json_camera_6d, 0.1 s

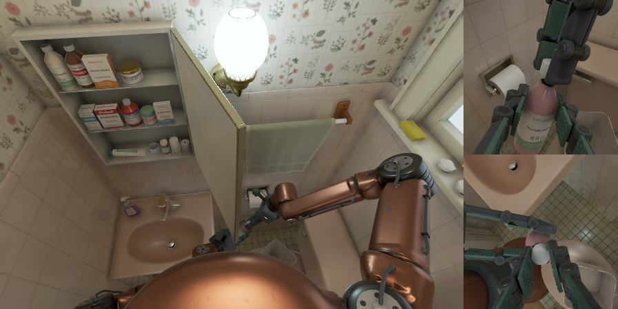R 83 302 1012, -43 59 69, 37 -58 72, 22. L 56 337 1049, 62 -17 77, 58 76 -29, 37. Camera 1595, 0 -63 -78
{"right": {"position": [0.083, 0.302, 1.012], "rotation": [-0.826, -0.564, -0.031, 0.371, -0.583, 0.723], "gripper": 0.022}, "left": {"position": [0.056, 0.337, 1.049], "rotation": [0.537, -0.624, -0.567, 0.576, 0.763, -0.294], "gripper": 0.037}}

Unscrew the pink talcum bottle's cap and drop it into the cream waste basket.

{"right": {"position": [0.083, 0.302, 1.011], "rotation": [-0.827, -0.562, -0.031, 0.369, -0.583, 0.724], "gripper": 0.000}, "left": {"position": [0.057, 0.337, 1.049], "rotation": [0.536, -0.624, -0.569, 0.577, 0.762, -0.292], "gripper": 0.001}}
